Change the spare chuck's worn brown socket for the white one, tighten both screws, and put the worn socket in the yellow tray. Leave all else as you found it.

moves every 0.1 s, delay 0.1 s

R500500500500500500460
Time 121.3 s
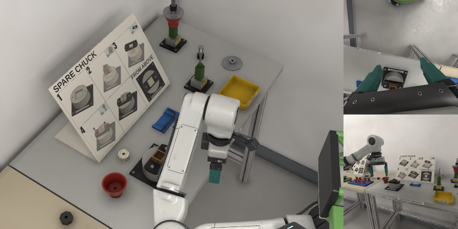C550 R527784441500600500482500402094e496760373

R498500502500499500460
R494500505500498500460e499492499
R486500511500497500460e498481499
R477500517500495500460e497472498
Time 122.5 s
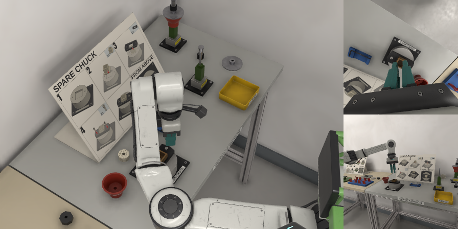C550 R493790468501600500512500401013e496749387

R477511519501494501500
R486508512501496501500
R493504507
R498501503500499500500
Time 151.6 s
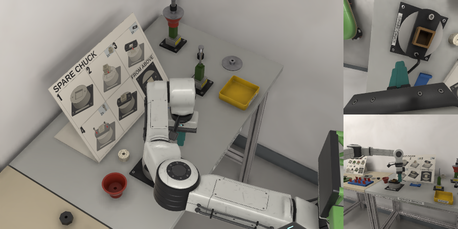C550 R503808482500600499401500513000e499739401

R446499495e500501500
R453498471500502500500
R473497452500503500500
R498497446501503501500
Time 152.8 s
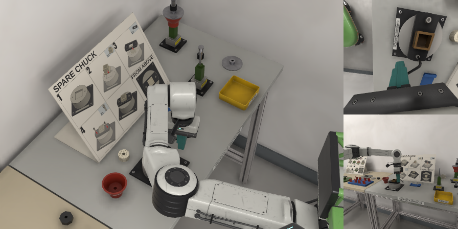C550 R504808479500600500403500525000e498739398

R447500511500502500500e505507514
R447499486501503500500e497502491
R461498461501503501500e489500465
R482496448501502501500e487493447
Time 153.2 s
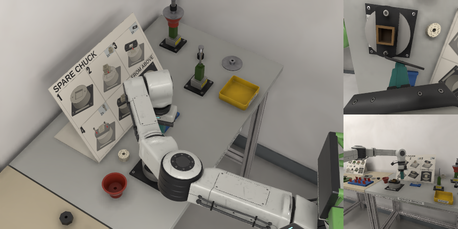C550 R485808485501600499404501529000e500741405

R511500448500502500500e490492444
R534499458500503500500e494492453
R551499481500503500500e498492478
R555501506499502500500
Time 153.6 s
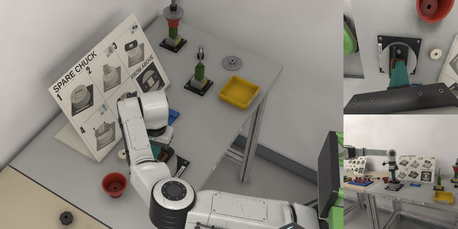C550 R487807465500600501405500532000e495738384

R544501532499502499500
R527501546500503499500
R514501534e506502534
hold
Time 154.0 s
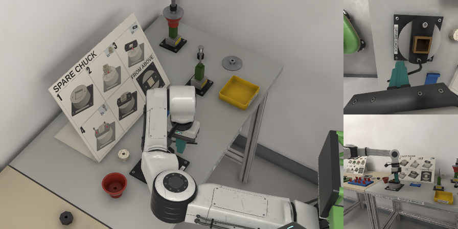C550 R505808475500600500407500536000e497739393

R500499501
R500500500500500500500
hold
R497500503
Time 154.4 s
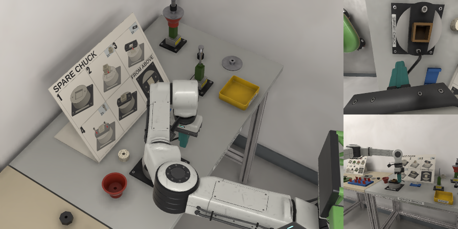C550 R506808478500600500407500536000e498738397

R484500520500501500500
R468500534500502500500
R454500525500502500500
R446499502500502501500e502504506
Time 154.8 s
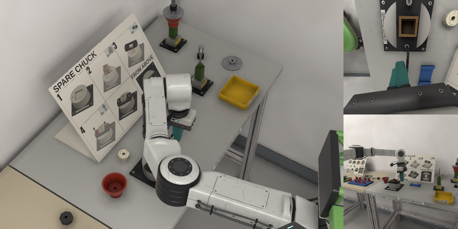C550 R500808486500600500407500537000e500740404

R452498474500503501500e494498480
R468497455e489494458
R495498446500502500500e488493444
R520497450500503500500
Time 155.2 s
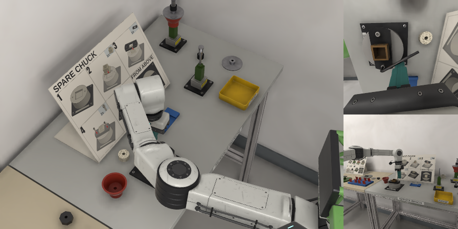C550 R481808478500600500409500540000e498741398

R542499468
R554501490e499496486
R552501518e502497518
R539502539e505501540
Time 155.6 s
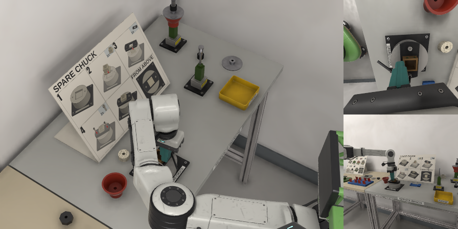C550 R495808464500600500410500543000e495738383

R514502553e509505552
R488501553e512506552
R464500539
R449499518
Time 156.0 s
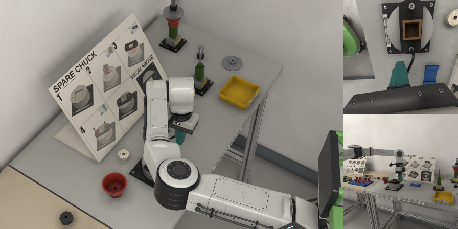C550 R502808483500600499410500543000e499739402

R446498489
R456498466e491499470
R478498450e487494451
R504498446e489490442
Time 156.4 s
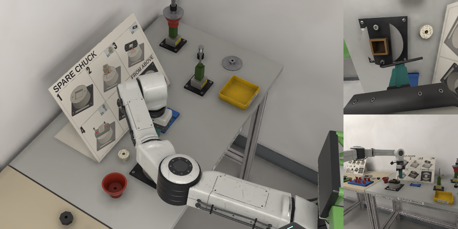C550 R482808482501600499410501543000e499741402

R531499456e493491450
R549500474500500500500e497494469
R554500502e500496499
R549502525e503499527
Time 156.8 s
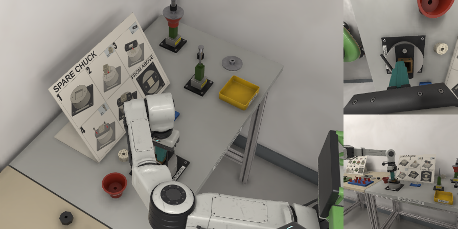C550 R492807464499600500410499543000e495738382

R532501541e506501543
R512501544e508504544
R497501537
R490500528
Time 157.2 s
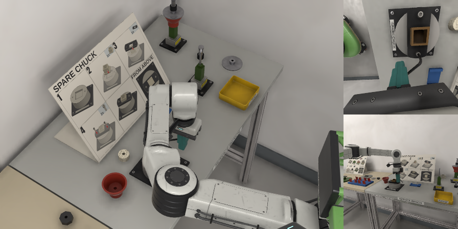C550 R505808478500600500410500543000e498738397

R487499518
R490499511
R497500503
R503499498
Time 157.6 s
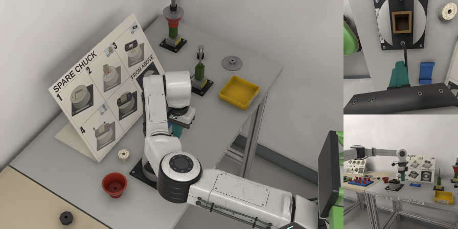C550 R501808487500600500410500543000e500740405

R507493493501500501500
R508487491502500504500
R504488494504501513500e499477489
R500494499507502522519
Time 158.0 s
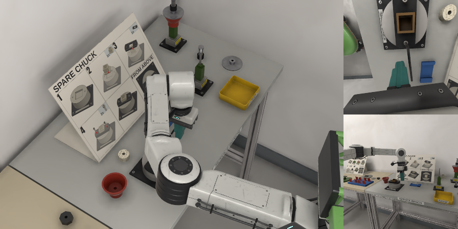C550 R503806485498600501410497543000e499738402

R498497502509502527500
R497498502510502529500
R497497503509502529500
R498497503509502528500e510481518
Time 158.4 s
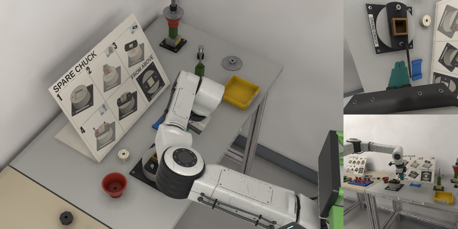C550 R503804485462591514419460542005e501727401

R498496502509502528500
R498495502508502528500
R499495502507501525500
R500495502506500520500e511502525
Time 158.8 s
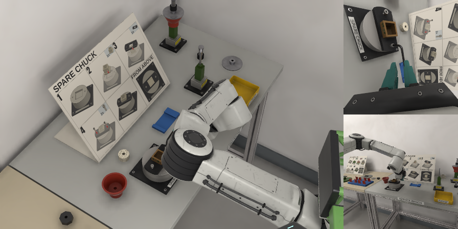C550 R502803486430566527444425537019e505722409

R501497501504500512500
hold
hold
hold
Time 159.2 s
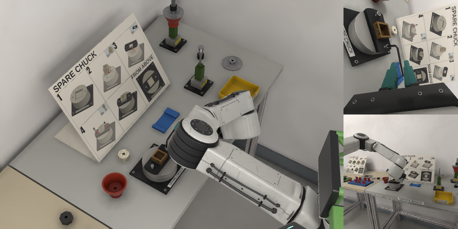C550 R502801486419549531460414532019e508722416

R496502500501503498500
R493504500502505496500
R490505501502504497500
R491505504
